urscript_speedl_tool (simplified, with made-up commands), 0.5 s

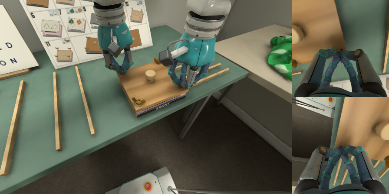R 101 216 233, 0 100 0, 10 0 99, 2, tips 0 -7 119, 9 0 120, 0 9 120, -9 0 120. L -75 217 294, 1 100 1, -55 1 -83, 2, tips 0 7 120, 9 0 121, 0 -8 121, -10 0 122. Base. Head -20 50. Camera 1076, 0 77 64, 100 0 0

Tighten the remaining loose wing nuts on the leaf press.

right: speedl(in_tool([-0.001, 0.000, 0.007, 0.00, 0.00, 0.38]), a=5)
right: rq_move(255)
right: set_thumb([0.000, -0.013, 0.010])
right: set_index([0.019, 0.000, 0.014])
right: set_middle([0.000, 0.018, 0.013])
right: set_ring([-0.020, 0.000, 0.014])
left: speedl(in_tool([0.000, 0.000, 0.000, 0.00, 0.00, 0.00]), a=5)
left: rq_move(255)
left: set_thumb([0.000, 0.000, 0.000])
left: set_index([0.000, 0.000, 0.000])
left: set_middle([0.000, 0.000, 0.000])
left: set_ring([0.000, 0.000, 0.000])
set_base([0.000, 0.000, 0.000])
set_head([0.00, 0.00])
